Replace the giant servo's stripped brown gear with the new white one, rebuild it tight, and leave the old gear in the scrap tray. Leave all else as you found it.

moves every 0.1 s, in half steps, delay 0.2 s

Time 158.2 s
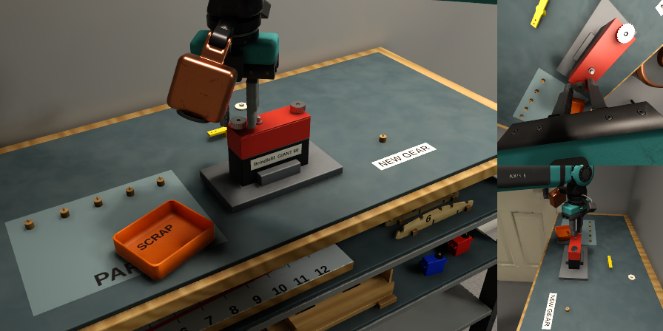C533 R491596428501600500592499461029

R504498498501656502500
R502496499501654502500
R502496499501654502500
R502496499501654502500
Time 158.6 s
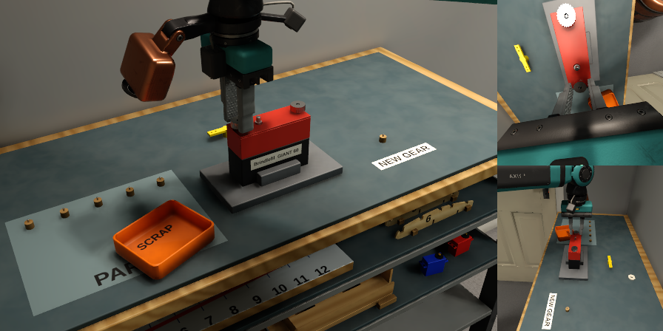C533 R491596428500600500534500406029

R504496498500654500500
R504498498500654500500
R504498498500654500500
R502498499502654499500
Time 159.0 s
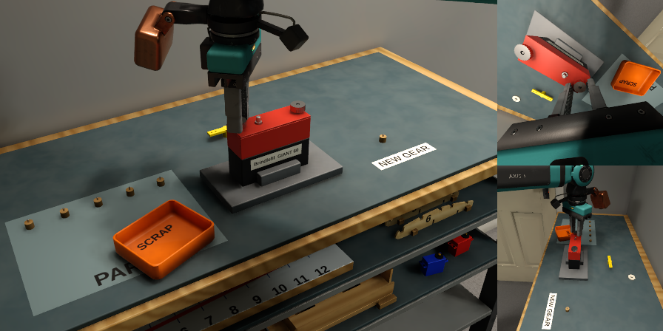C533 R491596428500600500456500410029

R502496499502656499500
R502496499502656499500
R502496499500656500500
R504496498500654500500
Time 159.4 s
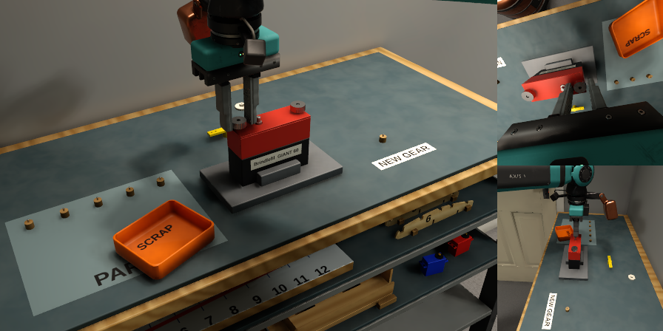C533 R490596428500600500405500470029

R504496498500654500500
R504498498500654500500
R502498499500654500500
R502498499500654500500
